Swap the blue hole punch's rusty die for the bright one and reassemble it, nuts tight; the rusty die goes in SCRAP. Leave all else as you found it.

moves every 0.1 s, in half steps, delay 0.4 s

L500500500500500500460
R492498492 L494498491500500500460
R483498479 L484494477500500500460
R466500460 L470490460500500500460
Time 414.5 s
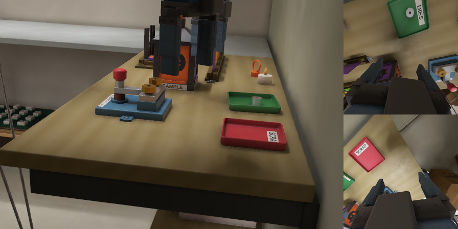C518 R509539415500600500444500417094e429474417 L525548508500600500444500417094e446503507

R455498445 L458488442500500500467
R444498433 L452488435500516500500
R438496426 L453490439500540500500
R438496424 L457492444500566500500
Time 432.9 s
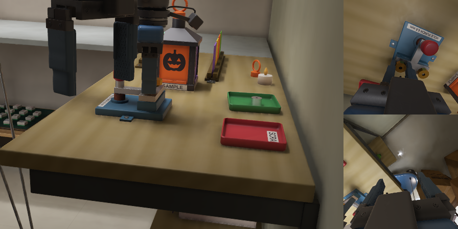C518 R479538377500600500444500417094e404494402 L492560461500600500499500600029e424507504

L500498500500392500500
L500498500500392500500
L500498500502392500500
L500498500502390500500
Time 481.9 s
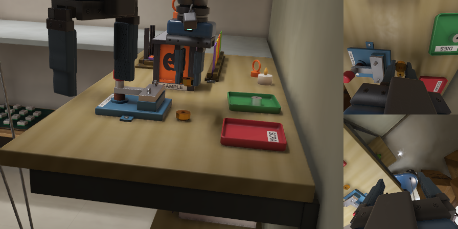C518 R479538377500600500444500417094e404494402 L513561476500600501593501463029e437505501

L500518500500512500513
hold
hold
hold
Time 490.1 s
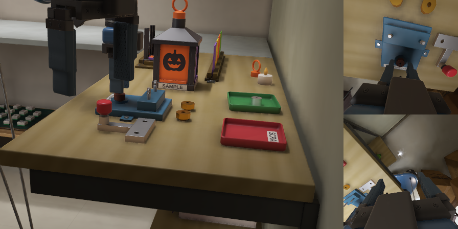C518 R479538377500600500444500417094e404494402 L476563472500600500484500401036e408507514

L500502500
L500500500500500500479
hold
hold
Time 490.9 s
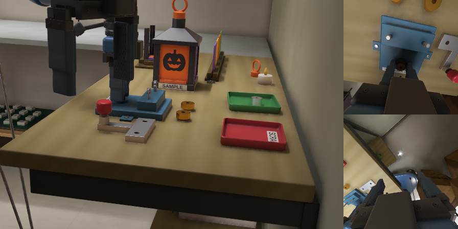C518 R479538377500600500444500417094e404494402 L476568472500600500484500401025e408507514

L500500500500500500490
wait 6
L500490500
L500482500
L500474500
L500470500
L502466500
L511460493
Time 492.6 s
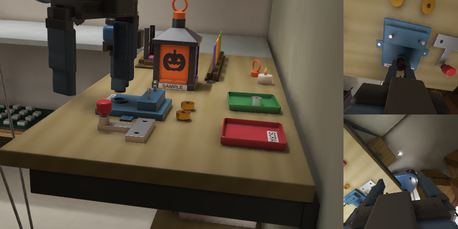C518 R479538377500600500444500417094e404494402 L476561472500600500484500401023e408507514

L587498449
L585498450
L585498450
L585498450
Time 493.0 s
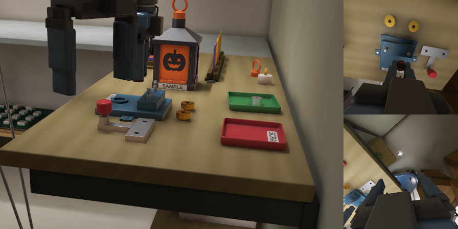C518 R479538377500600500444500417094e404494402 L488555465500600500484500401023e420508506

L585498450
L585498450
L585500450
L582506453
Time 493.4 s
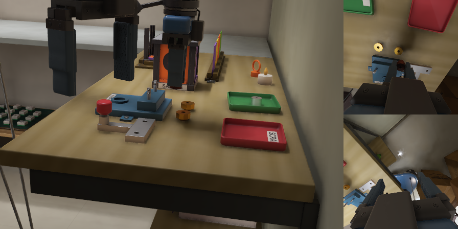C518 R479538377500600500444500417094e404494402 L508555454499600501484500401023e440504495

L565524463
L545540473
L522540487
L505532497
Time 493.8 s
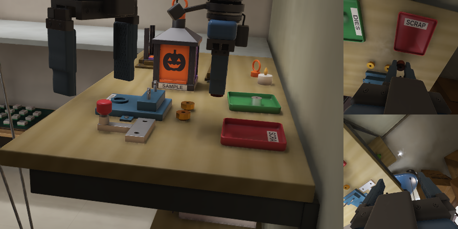C518 R479538377500600500444500417094e404494402 L527555444499600501484501401023e459495484

L498518500
L498504500
hold
hold
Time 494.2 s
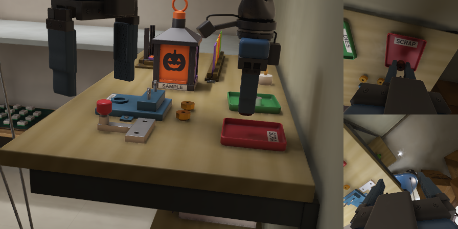C518 R479538377500600500444500417094e404494402 L538562437499600501484500401023e471484476

L500510500
L500520500
L500524500
L498522500
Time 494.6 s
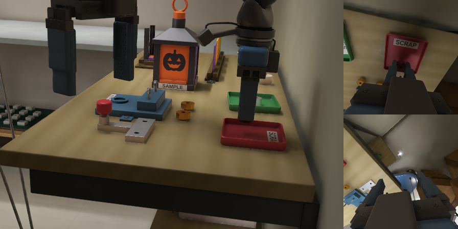C518 R479538377500600500444500417094e404494402 L538565438500600500484500401023e472483476

L498516500
L500510500500500500511
hold
hold
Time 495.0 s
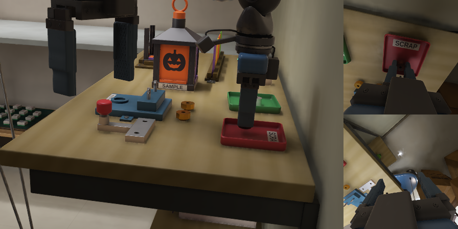C518 R479538377500600500444500417094e404494402 L538568437500600500484500401023e474481475

hold
hold
hold
hold
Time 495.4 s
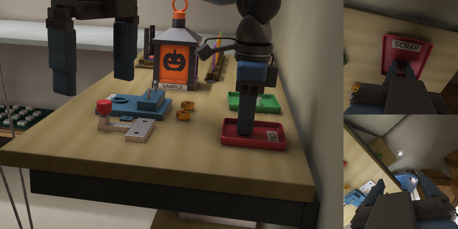C518 R479538377500600500444500417094e404494402 L538571437500600500484500401023e475479474

hold
hold
hold
L500484500
L501468506500500500503
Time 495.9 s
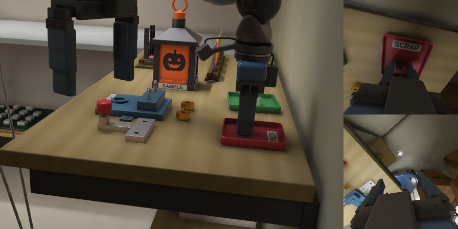C518 R479538377500600500444500417094e404494402 L538571438500600500484500401034e475480474

L510472535
L519482565
L525492583
L529498590
L532500593
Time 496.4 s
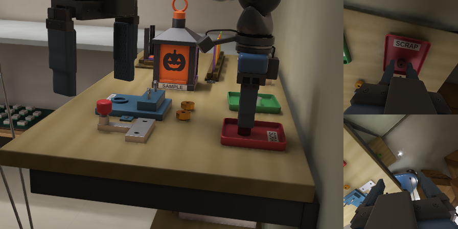C518 R479538377500600500444500417094e404494402 L539567439500600500484500401034e473482475

L530500594
L529498592
L529498590
L527500584
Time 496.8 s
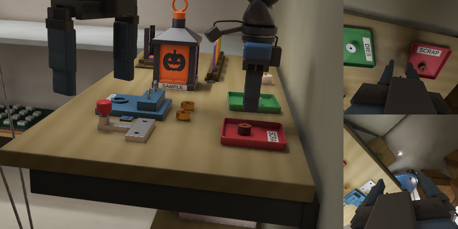C518 R479538378500600500444500417094e404494402 L544565458500600500484500401037e472487485

L523500573
L517502549
L509504531
L503502514
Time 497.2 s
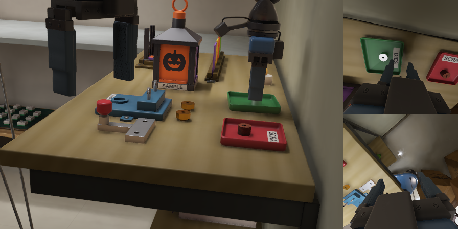C518 R479538377500600500444500417094e404494402 L550565478500600500484500401037e474487494

hold
L500498500
hold
hold
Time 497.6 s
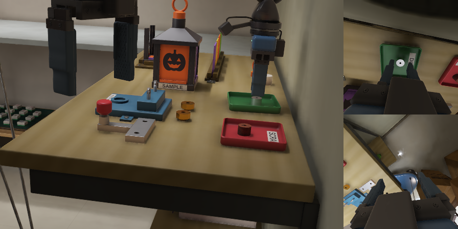C518 R479538378500600500444500417094e404494402 L553566488500600500484500401037e477486499

hold
L500512498
L498524498
L500524498
L500518500
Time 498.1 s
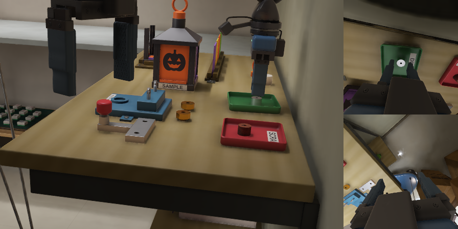C518 R479538377500600500444500417094e404494402 L553566489500600500484500401037e477486499

hold
L498502500
L500500500498500498483
hold
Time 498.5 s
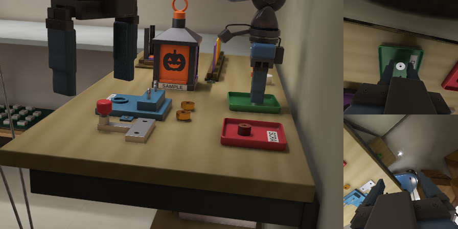C518 R479538377500600500444500417094e404494402 L553570488500600500484500401037e479484498

L500498500500500500500
hold
hold
hold
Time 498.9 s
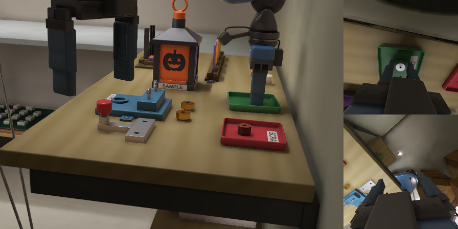C518 R479538377500600500444500417094e404494402 L553571488500600500484500401037e479484499

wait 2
L500484500
L498464500
L491442498
L479430497
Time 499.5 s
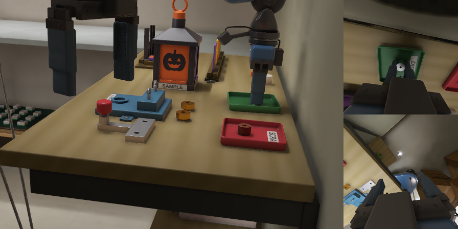C518 R479538377500600500444500417094e404494402 L553571488500600500484500401023e479484499

L449444491
L421464485
L406482483
L401494481
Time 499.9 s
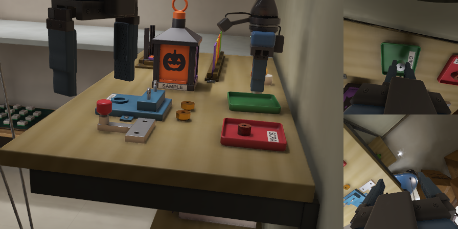C518 R479538377500600500444500417094e404494402 L552562488500600500484500401023e475487499

L401502481
L402502483
L402502483
L401502481
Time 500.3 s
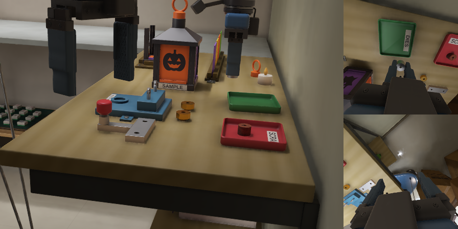C518 R479538377500600500444500417094e404494402 L535555484501600500484500401023e458498500

L403500481
L404500483
L404500483
L404502483
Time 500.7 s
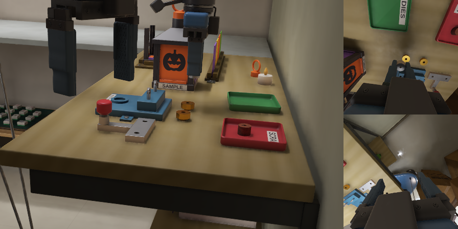C518 R479538377500600500444500417094e404494402 L513555480501600500484500401023e439505502

L406510483
L414520485
L444536490
L474546496
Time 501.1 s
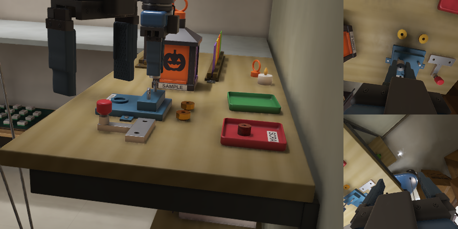C518 R479538377500600500444500417094e404494402 L491555475501600500484500401023e421508506

L491538498
L500524498
L500512500
hold
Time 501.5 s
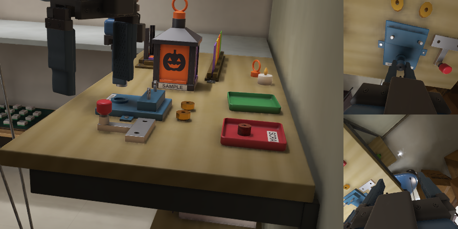C518 R478537377500600500444500417094e404494402 L476561472500600500484500401023e408507513

hold
hold
L500502500
L502506500
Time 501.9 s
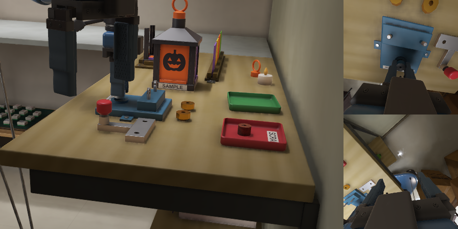C518 R479538377500600500444500417094e404494402 L476566472500600500484500401023e407507514

L502508500
L500508500
L498506500
hold
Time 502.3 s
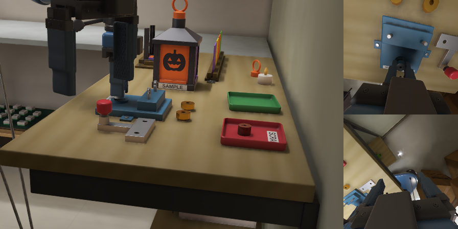C518 R479538377500600500444500417094e404494402 L475566472500600500484500401023e407507514

hold
hold
L500500502
L500502502500500500513
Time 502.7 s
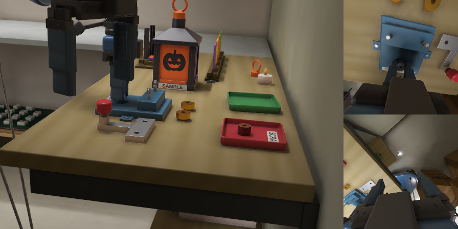C518 R479538377500600500444500417094e404494402 L476568472500600500484500401023e407507514

hold
hold
hold
hold
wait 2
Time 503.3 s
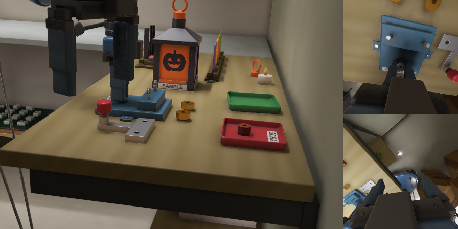C518 R479538377500600500444500417094e404494402 L476568472500600500484500401023e407507514

hold
L500484500
L501470496
L503460477
L504458456500500500508
L508468435
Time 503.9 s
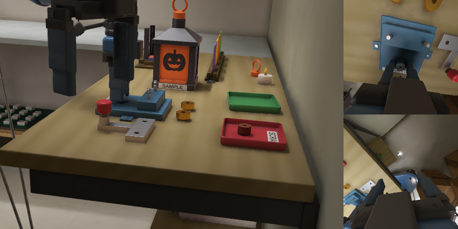C518 R479538377500600500444500417094e404494402 L476568472500600500484500401036e407507514

L510484420
L513494411
L511498413
L509498422
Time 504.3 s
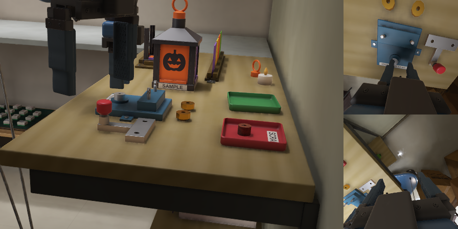C518 R479538378500600500444500417094e404494402 L476559466500600500484500401036e410507513

L508500435
L506502454
L504502472
L501502487
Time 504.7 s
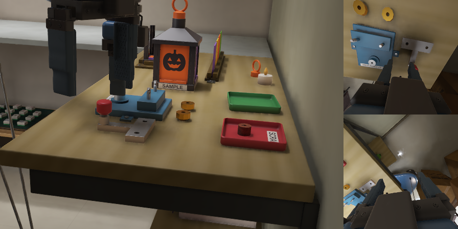C518 R479538377500600500444500417094e404494402 L479558447500600500484500401044e422507504

hold
hold
hold
L500518500500500500492
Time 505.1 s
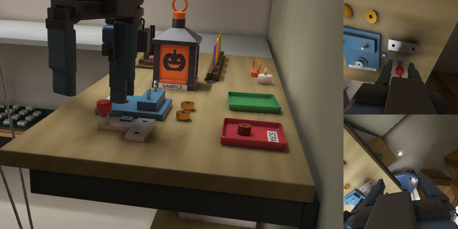C518 R479538377500600500444500417094e404494402 L481558437500600500484500401044e428507497

L500538500500498500500
L500552500
L500558498500498500500
L500548498
L498530500
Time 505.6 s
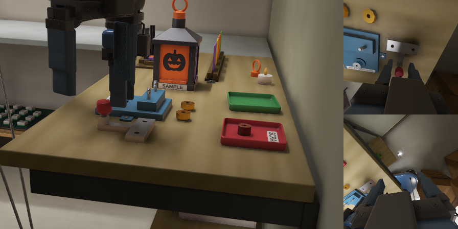C518 R479538377500600500444500417094e404494402 L481561437500600500485500401044e428506497

L498514500
hold
hold
L500498500500500500475
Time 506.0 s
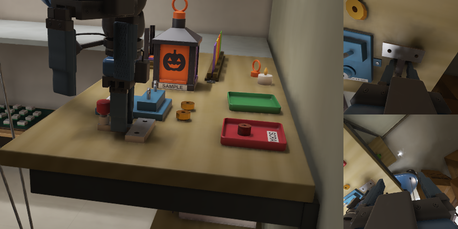C518 R479538377500600500444500417094e404494402 L481573437500600500486500401036e428506496

hold
hold
hold
hold
hold
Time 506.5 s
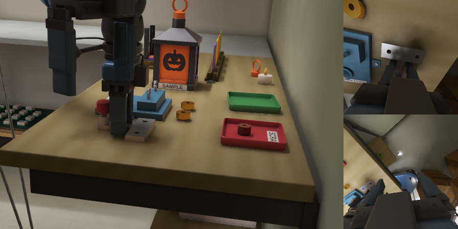C518 R479538377500600500444500417094e404494402 L481574437500600500486500401036e428506496

hold
hold
hold
L500482500
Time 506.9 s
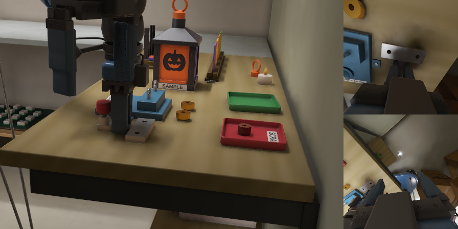C518 R479538377500600500444500417094e404494402 L481574437500600500486500401019e428506496

L500460502
L501438514
L502426528500502500500
L507438556
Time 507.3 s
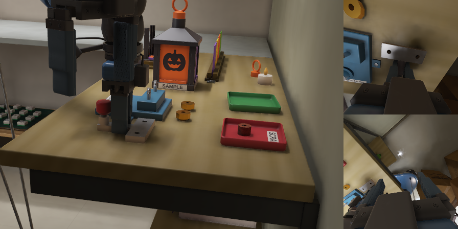C518 R479538377500600500444500417094e404494402 L481573437500600500486500401019e428506496

L511460584
L512480596
L512494598502502500500
L509502586
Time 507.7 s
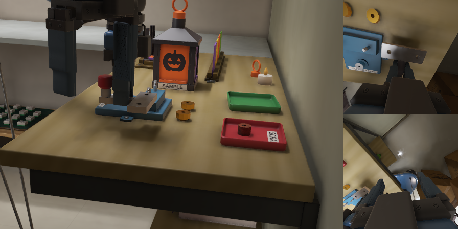C518 R479538377500600500444500417094e404494402 L481559441500600499485499401019e426507499

L507504568
L506506544
L503508524
L502504510
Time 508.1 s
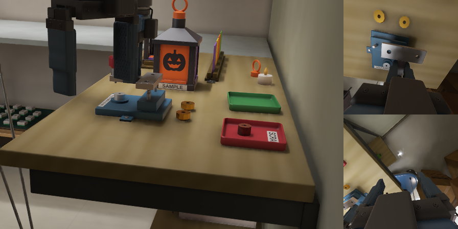C518 R479538378500600500444500417094e404494402 L483556462500600500484500401019e419508507

hold
hold
L498504500
L498508500
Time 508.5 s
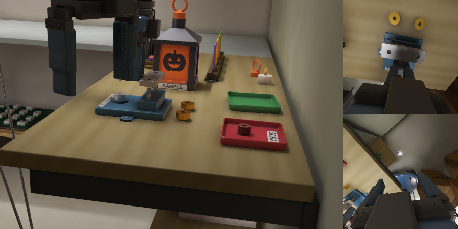C518 R479538377500600500444500417094e404494402 L484557471500600500484500401019e415507509

L500508500
L500508500
hold
hold
hold
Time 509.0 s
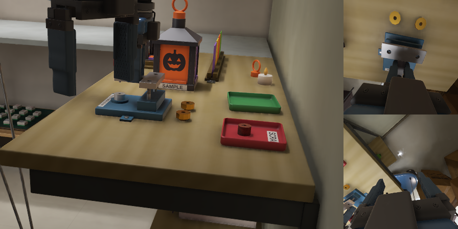C518 R479538377500600500444500417094e404494402 L484558471500600500484500401019e415507509

L500506500
L500512500
L502510500
L502506500
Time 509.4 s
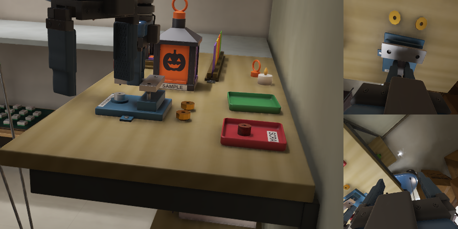C518 R479538377500600500444500417094e404494402 L484559471500600500484500401019e414507509

L500502502
L499502504
L496502501
L495502497
